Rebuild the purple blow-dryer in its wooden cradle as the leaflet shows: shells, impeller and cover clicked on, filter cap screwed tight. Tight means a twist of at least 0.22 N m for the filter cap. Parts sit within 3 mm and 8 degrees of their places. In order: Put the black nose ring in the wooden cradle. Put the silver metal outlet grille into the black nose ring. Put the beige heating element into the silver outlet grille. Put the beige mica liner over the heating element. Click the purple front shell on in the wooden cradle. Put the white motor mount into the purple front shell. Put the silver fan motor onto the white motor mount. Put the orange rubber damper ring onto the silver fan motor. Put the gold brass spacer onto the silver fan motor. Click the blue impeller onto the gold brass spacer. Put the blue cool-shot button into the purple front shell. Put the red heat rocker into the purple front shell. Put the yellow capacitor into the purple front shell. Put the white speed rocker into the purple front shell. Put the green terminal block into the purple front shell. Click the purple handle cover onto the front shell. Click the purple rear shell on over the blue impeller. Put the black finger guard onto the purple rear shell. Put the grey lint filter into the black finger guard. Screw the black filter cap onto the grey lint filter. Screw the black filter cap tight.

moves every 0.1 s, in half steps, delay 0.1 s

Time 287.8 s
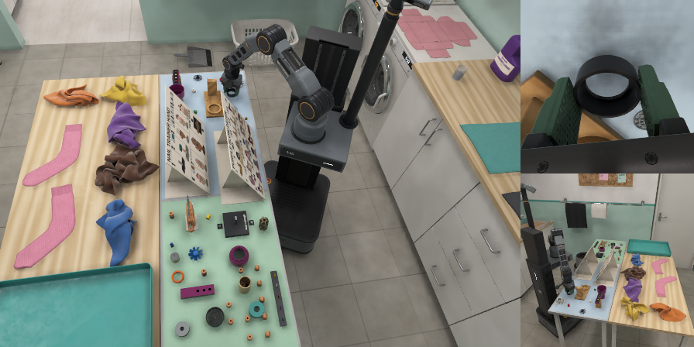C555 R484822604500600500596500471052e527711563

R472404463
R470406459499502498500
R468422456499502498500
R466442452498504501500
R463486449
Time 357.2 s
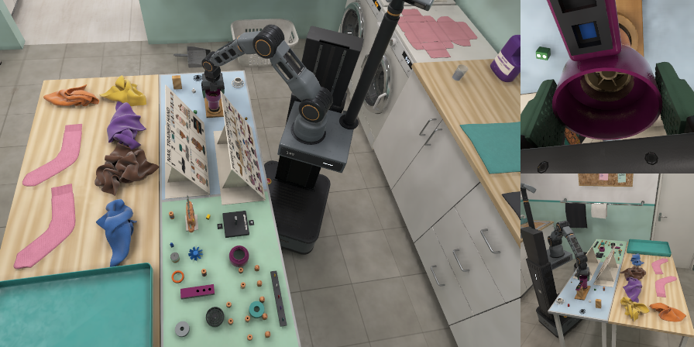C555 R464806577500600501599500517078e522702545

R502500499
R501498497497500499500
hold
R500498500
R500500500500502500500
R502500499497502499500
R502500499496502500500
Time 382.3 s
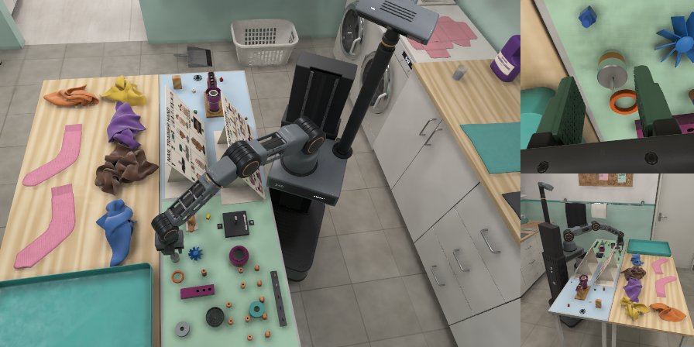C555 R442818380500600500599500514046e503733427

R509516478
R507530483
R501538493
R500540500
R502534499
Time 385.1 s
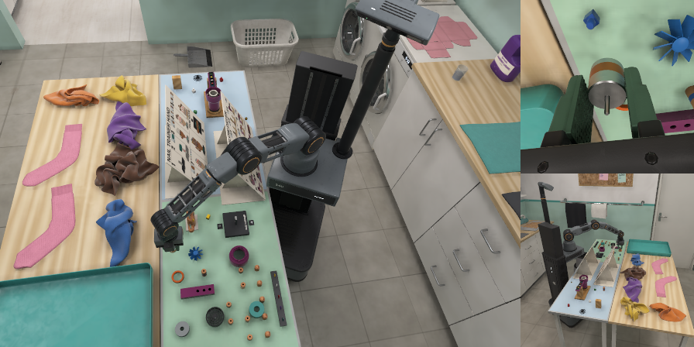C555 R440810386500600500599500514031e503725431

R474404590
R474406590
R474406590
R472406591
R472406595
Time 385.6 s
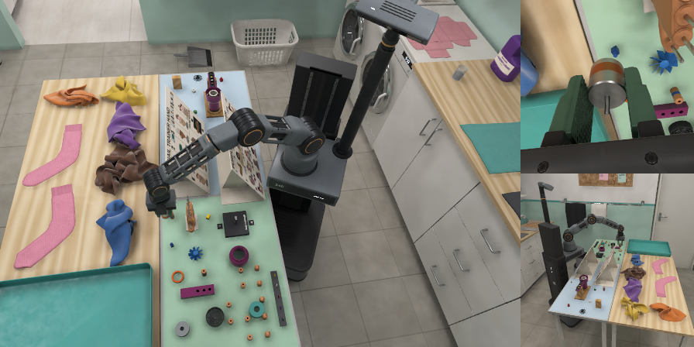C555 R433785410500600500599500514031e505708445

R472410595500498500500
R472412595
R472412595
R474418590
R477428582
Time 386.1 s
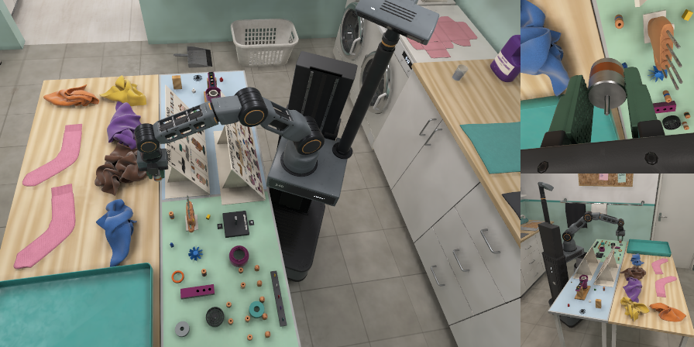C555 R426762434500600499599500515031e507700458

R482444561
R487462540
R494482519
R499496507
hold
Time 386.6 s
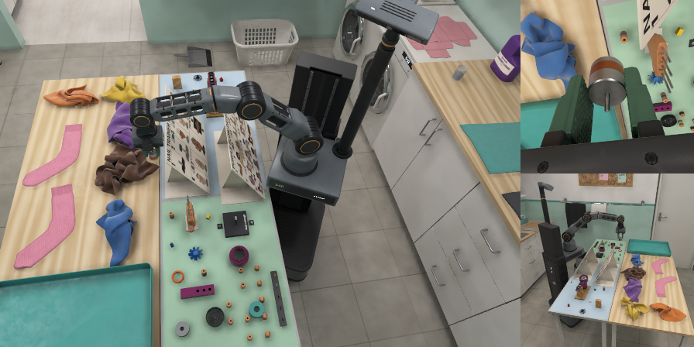C555 R423753444500600499599500515031e506700462

hold
hold
hold
hold
R501500497
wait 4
B492500500
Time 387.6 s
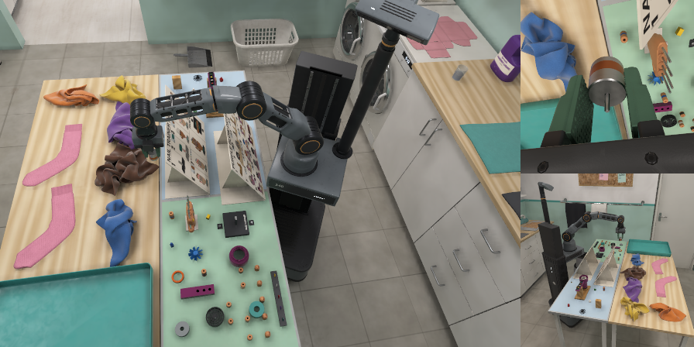C555 R423754444500600499599500515031e506700462

B479500500
R501496506500500500500 B464500500
B452500500
B445500500
B442500501
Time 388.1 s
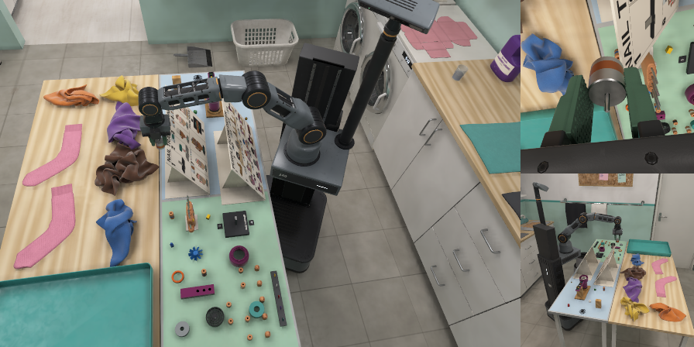C555 R429753463500600500599500515031e512700481

B443500501
B448500501
B458500500
B472500500
B487500500
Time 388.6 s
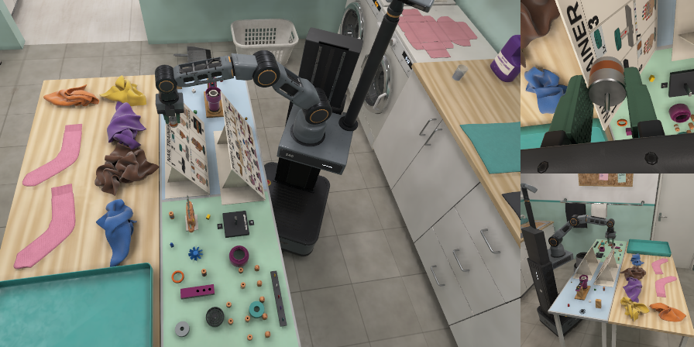C555 R436753487500600499599500515031e518700504

hold
R500502496
hold
R501498502
hold
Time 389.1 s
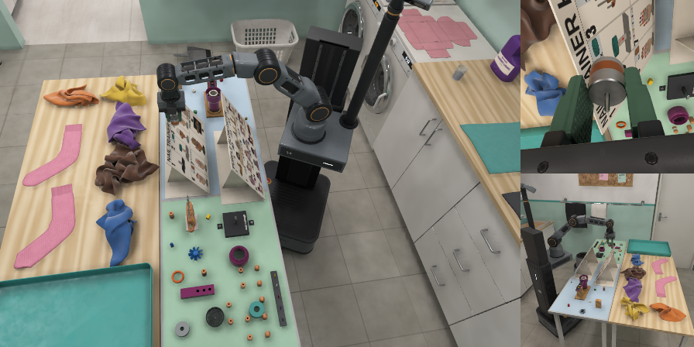C555 R436753487500600500599500515031e519700505

hold
hold
R508508525
R518516552
R528526585
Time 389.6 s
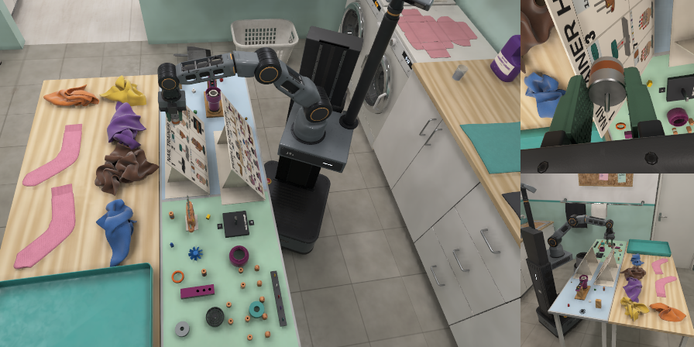C555 R437755492500600500599500515031e521697507

R534534606
R538540618502498499500
R538540622
R539540624
R541540623
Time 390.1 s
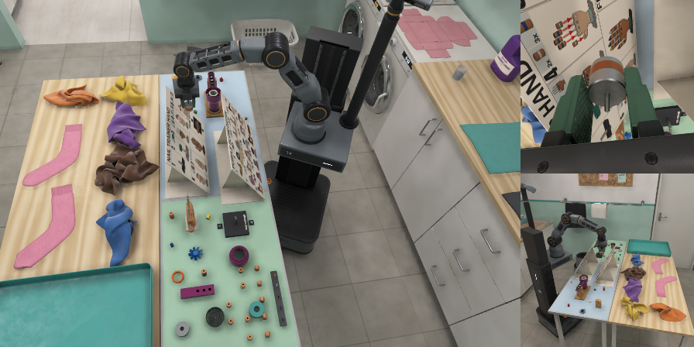C555 R447766522500600500599500516031e528690519

R541540625
R539540624
R538542622502498499500
R540546621
R538546618
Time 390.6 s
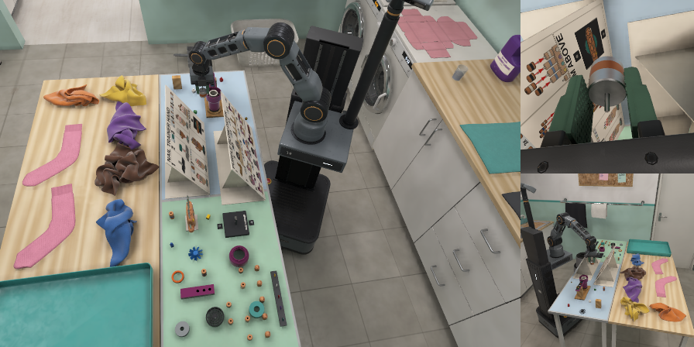C555 R458777555500600500599500517031e530690532

R536548610
R529550591
R520550566
R509548536
R502544513
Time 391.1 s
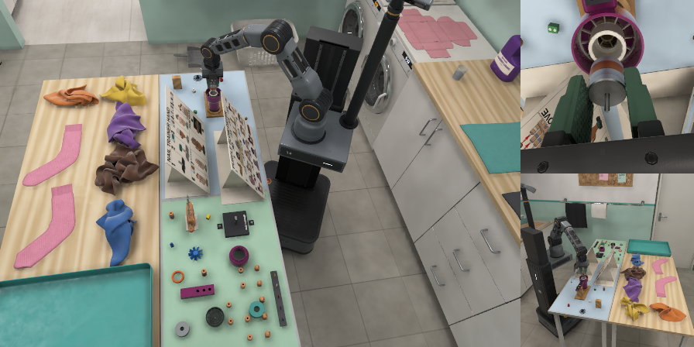C555 R464790576500600500599500517031e528696542

R499526503
R500510500
hold
R501498497500498500500
hold
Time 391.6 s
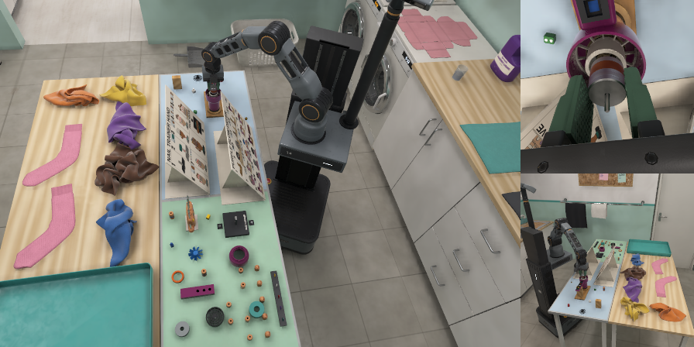C555 R464794577500600500598500517031e527697543

R500498500
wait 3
R501500502
hold
hold
R500498500
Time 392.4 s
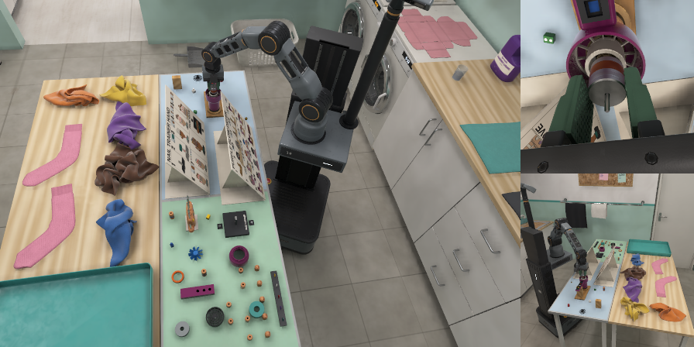C555 R464794577500600500598500518031e527697543

hold
R499500498
R496502497
R496506497
R499508498
R501510497
R502510499
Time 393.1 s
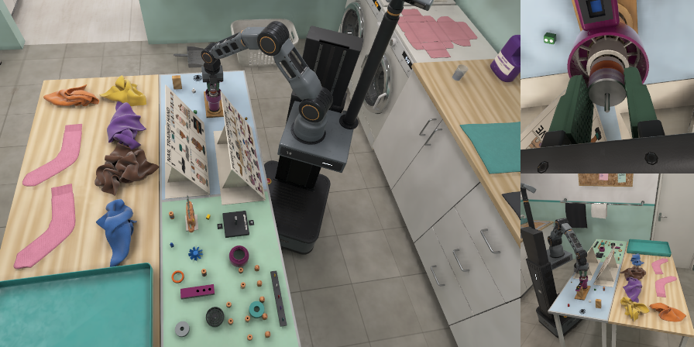C555 R464796576500600500598500518031e526698543

R500512500
R500512500
R500510500
R500510500
R500510500
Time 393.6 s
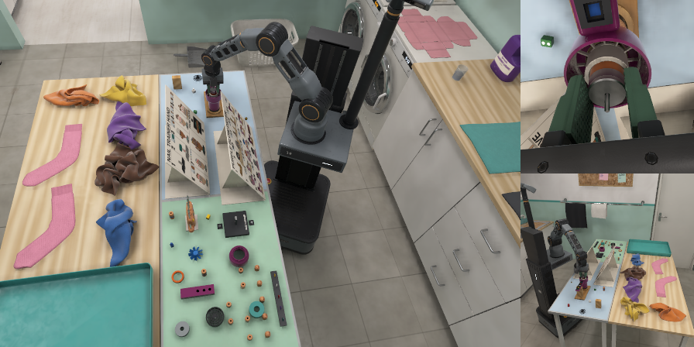C555 R464799576500600500598500518031e525699544

R500510500
R500510500
R500510500
hold
hold
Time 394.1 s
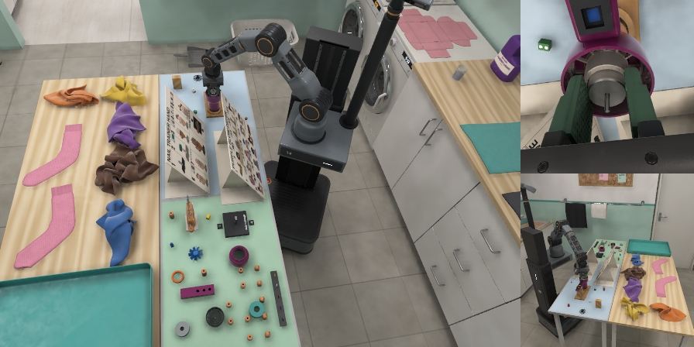C555 R464801576500600500598500518031e524700544

R500500500
hold
hold
R500500500500500500510
R500500500500500500507
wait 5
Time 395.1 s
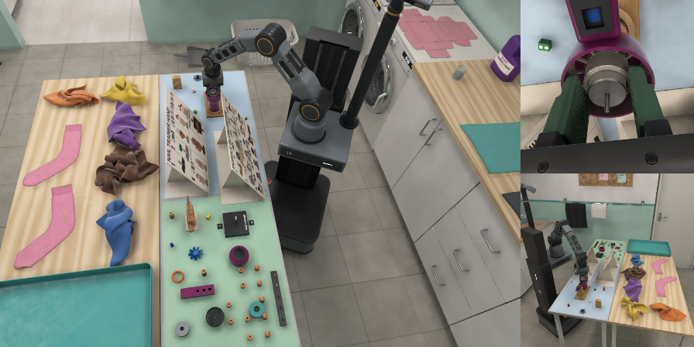C555 R464801576500600500598500518038e524700544

hold
R500476500
R499450498
R497434490
R492432480
R482440460
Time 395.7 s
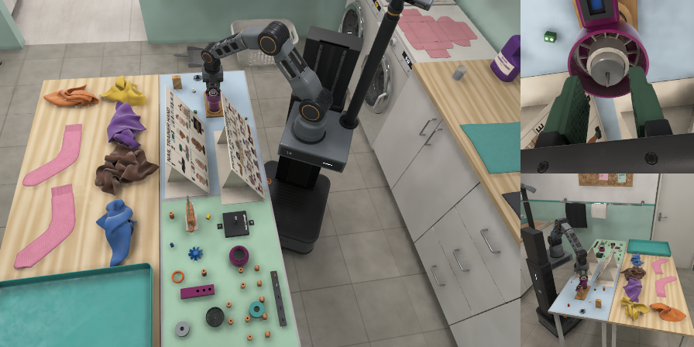C555 R464791575500600500598500518038e528695541

R473452438500500500522
R462456416
R454450402
R452448394
R452448394
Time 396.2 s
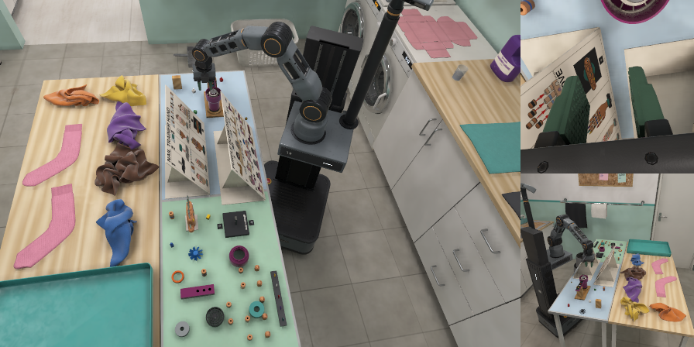C555 R454777555500600501598500518043e528692531

R450446393498500501500
R451448395
R455452399
R462456412
R471468434
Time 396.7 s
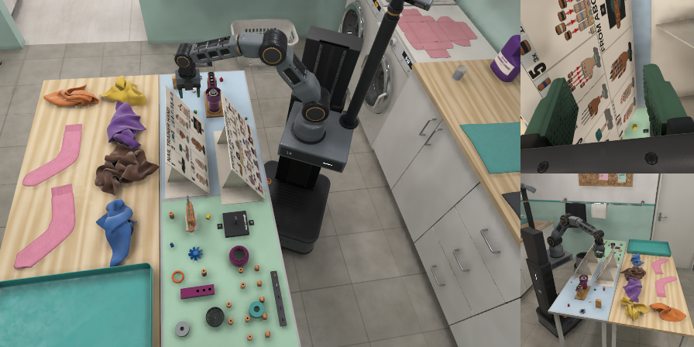C555 R442763528500600500598500518060e524694520

R480480456
R489490479
hold
hold
hold
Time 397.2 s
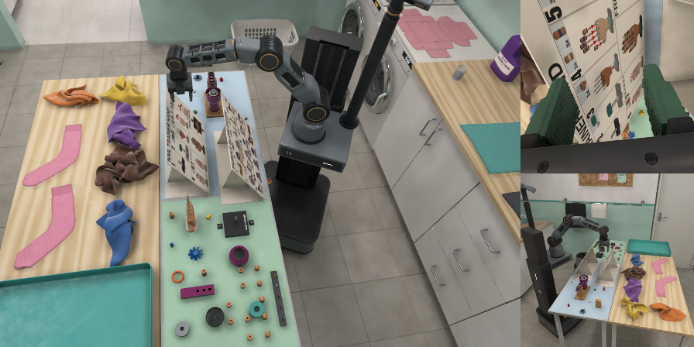C555 R438759520500600500598500518060e522695518

B503500500
B512500501
B526500503
B540500505
B550500506
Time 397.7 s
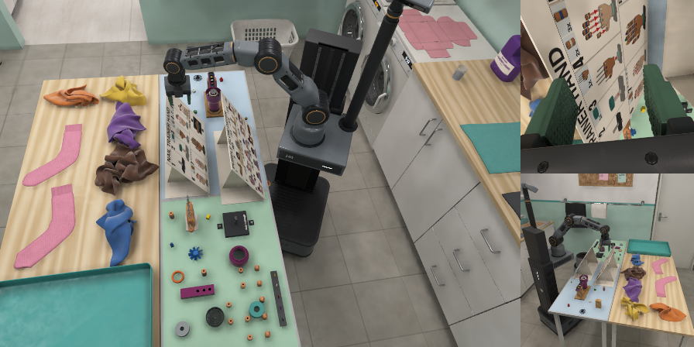C555 R436759512500600500598500518060e521695513

B557500507
B562501508
B563501508
B559501506
B553500504
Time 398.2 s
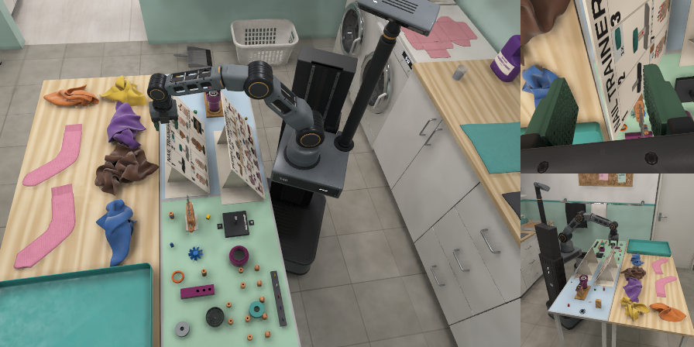C555 R428760478500600500598500521060e513695482

B544500504
B532500504
B519500503
hold
hold
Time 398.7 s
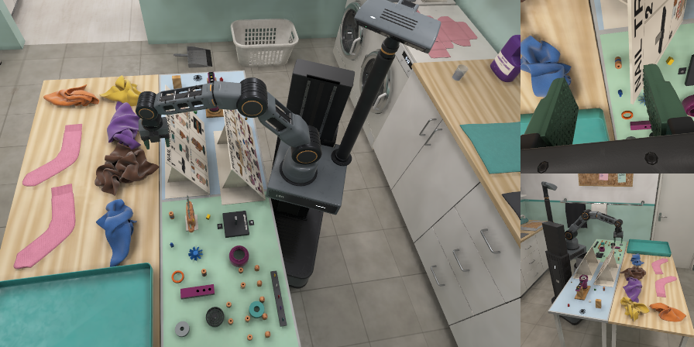C555 R424759459500600500598500522060e508695461

hold
hold
hold
hold
R507502474
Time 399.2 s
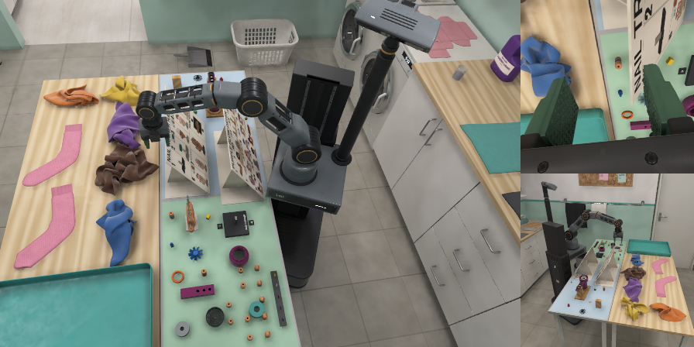C555 R424759459500600500598500522060e508695461

R513504442
R521508409
R526514388
R527536381
R527556381
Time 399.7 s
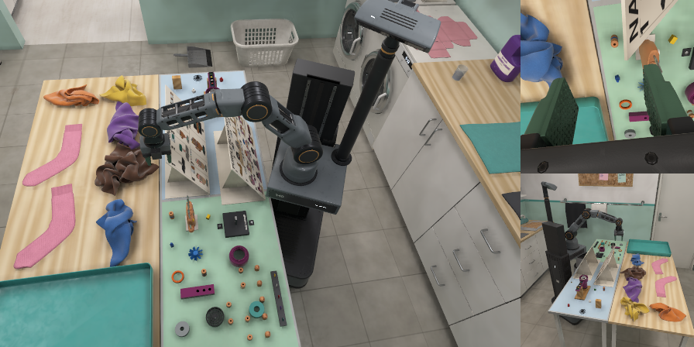C555 R430764436500600500598500522060e511694452

R524574389
R523582392
R524586393
R522586394
R523588396
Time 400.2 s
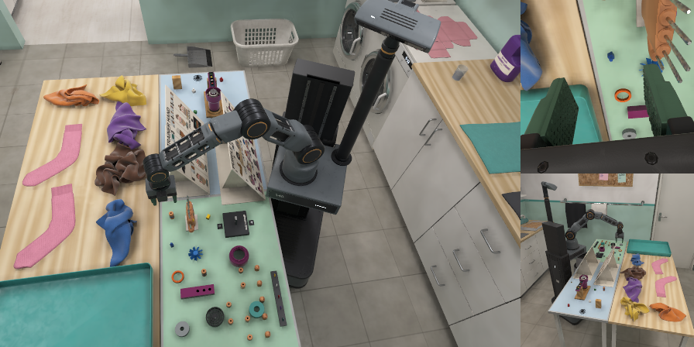C555 R436785407500600501598500522060e507701438

R523588396
R524588398
R520590400
R521594401497498499500
R521594404
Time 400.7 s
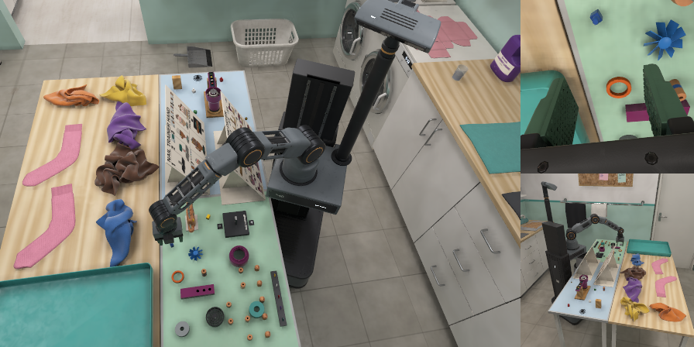C555 R443809380500600501597499522060e504718422

R521590409
R518582417
R513562437
R508542458
R503520480
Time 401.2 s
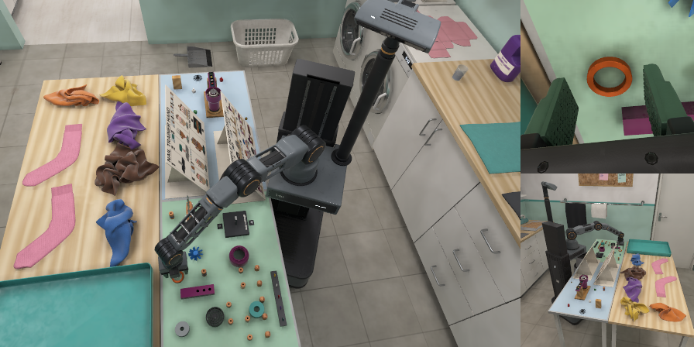C555 R447828361501600500597499523060e504740411

R501506493
hold
hold
R500512500
R502522499
R502524499
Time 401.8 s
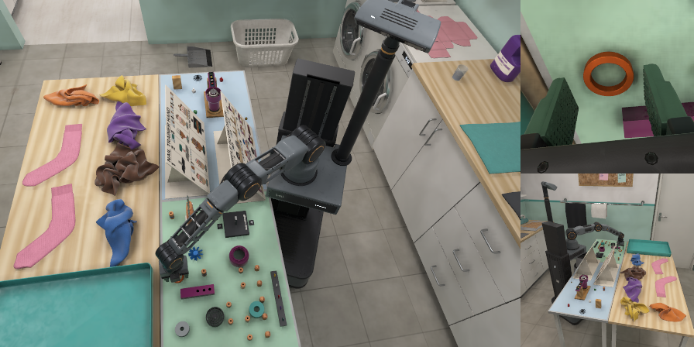C555 R448830360500600500597500523060e504743410

R500518500
R501512502
hold
hold
R500498500500500500482
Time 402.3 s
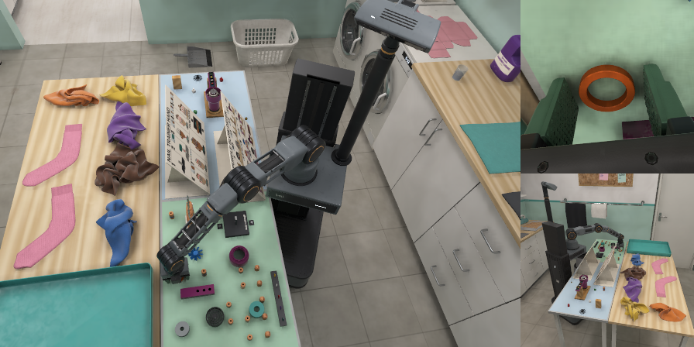C555 R448834360500600500597500523060e504745410

hold
hold
hold
hold
hold
hold
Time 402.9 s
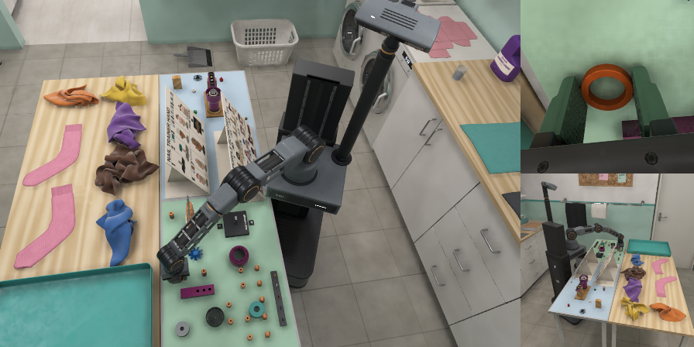C555 R448834360500600500597500523042e504745410

hold
R499476503
R496450506
R490430525
R483426547
R477416568
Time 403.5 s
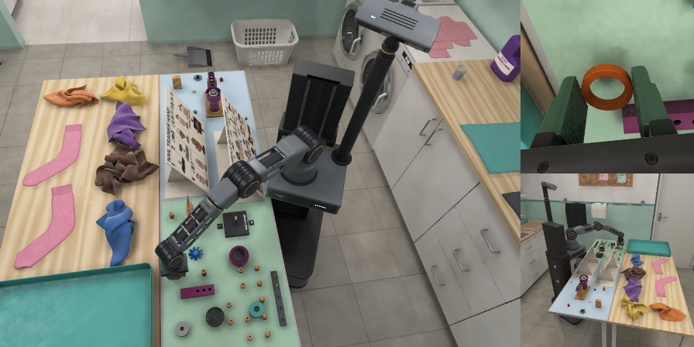C555 R446823363500600500597500523042e504732414

R470412583
R470410590
R469408592
R467408593
R466408592
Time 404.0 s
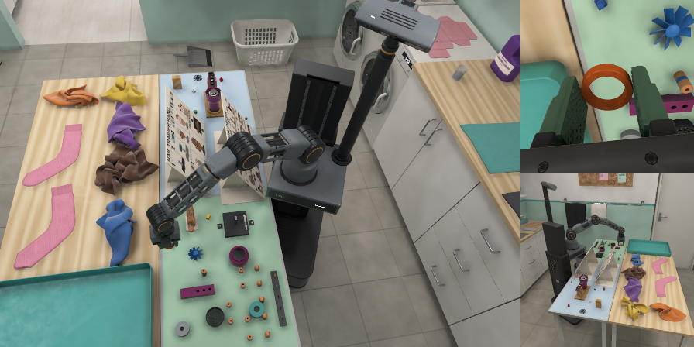C555 R439801383500600499597500523042e504715425

R468410591503502501500
R468408591
R468408591
R468410591
R470416585
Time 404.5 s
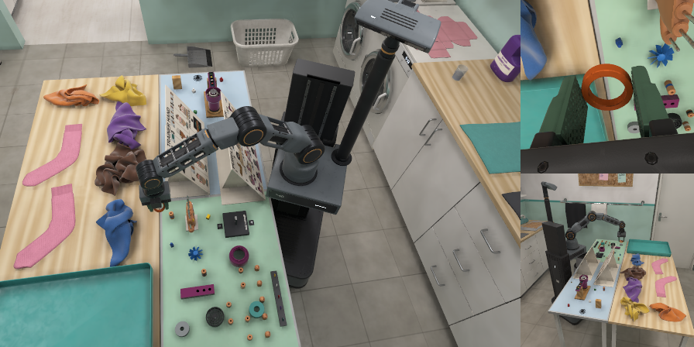C555 R430777407500600500598500522042e506703439

R472422577
R480442557
R486462539
R494482519
hold
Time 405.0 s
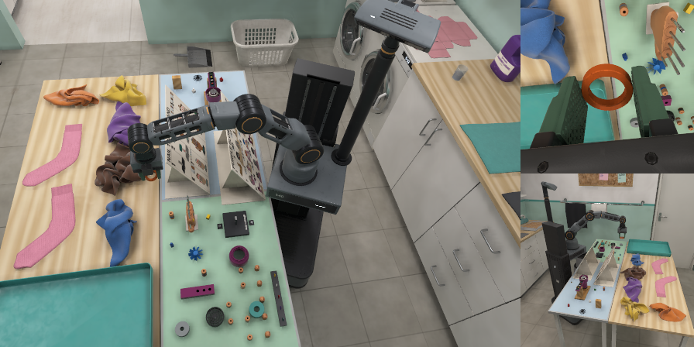C555 R424759426500600500598500522042e505700448

hold
R499500498
hold
hold
B493500499
B481500498
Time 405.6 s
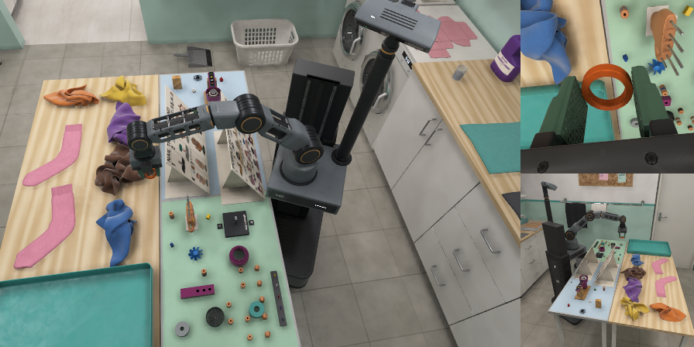C555 R424759426500600500598500522042e506700448

B467500496
B455500494
B446501492
B440501492
B437501493
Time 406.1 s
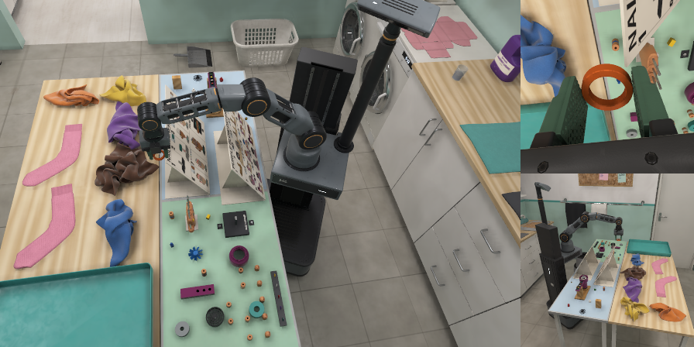C555 R429758454500600500598500520042e511700473

B437500495
B443500494
B450500494
B460500494
B473500497
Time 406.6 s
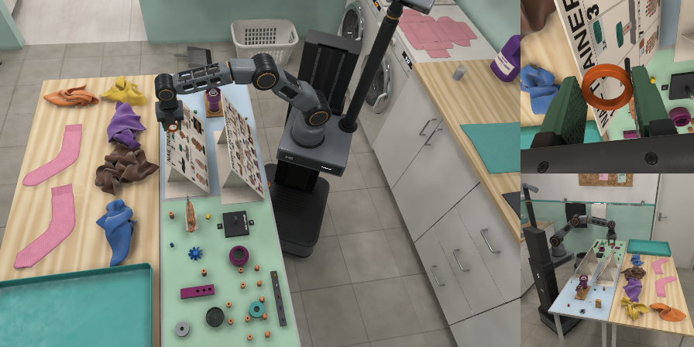C555 R436758484500600500598500518042e518700502

B488500499
hold
hold
hold
hold
